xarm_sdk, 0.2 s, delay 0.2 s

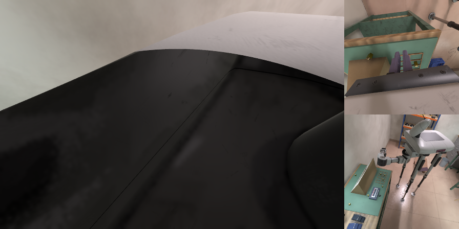R 488 -192 929, 8 19 -98, -92 39 0, 8. Base. Head -52 52. Camera 217 -59 1466, 38 -49 -78, -78 -62 0
arm.set_servo_cartesian([487.8, -191.7, 929.3, 179.8, 12.1, -113.2])
arm.set_gripper_position(64)
base.move(0.0, 0.0, 0.0)
head.move(-51.7, 51.7)

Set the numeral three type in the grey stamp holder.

arm.set_servo_cartesian([487.8, -192.0, 929.2, 179.8, 12.2, -113.2])
arm.set_gripper_position(70)
base.move(-34.1, -72.5, -0.6)
